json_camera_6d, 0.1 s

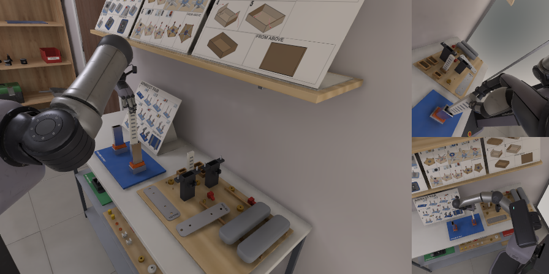R -286 -103 916, 3 85 53, 56 42 -71, 7, tips 13 26 104, 20 45 106, 6 46 105, -8 37 47. Base. Camera 655, 5 -88 -47
{"arm": {"position": [-0.286, -0.103, 0.916], "rotation": [0.828, -0.318, 0.461, 0.559, 0.421, -0.714], "gripper": 0.007, "thumb": [0.013, 0.026, 0.104], "index": [0.020, 0.045, 0.106], "middle": [0.006, 0.046, 0.105], "ring": [-0.008, 0.037, 0.047]}, "base": [0.000, 0.000, 0.000]}

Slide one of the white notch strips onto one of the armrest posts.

{"arm": {"position": [-0.286, -0.108, 0.913], "rotation": [0.803, -0.361, 0.474, 0.595, 0.440, -0.673], "gripper": 0.000, "thumb": [0.015, 0.040, 0.100], "index": [0.018, 0.038, 0.102], "middle": [0.005, 0.041, 0.102], "ring": [-0.008, 0.037, 0.047]}, "base": [0.000, 0.000, 0.000]}
